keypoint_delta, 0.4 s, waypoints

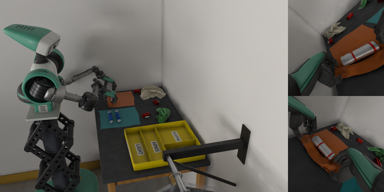R -294 1028 1874, -10 98 19, 90 0 44, 33, tips 15 23 125, 21 71 125, 4 71 126, -13 72 122, -28 74 109. L -311 1027 2062, 0 100 0, -98 0 -20, 34, tips 15 -22 124, 21 -71 125, 4 -71 125, -12 -72 121, -28 -73 110. Base. Camera 1069, -1 47 88, 100 3 0

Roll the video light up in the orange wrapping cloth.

R509522505505499502497499498t500500499i500500500m500500500r500501500l500500500 L509522498496500499505500501t500500500i500499500m500500500r500500500l500500500 B500500500
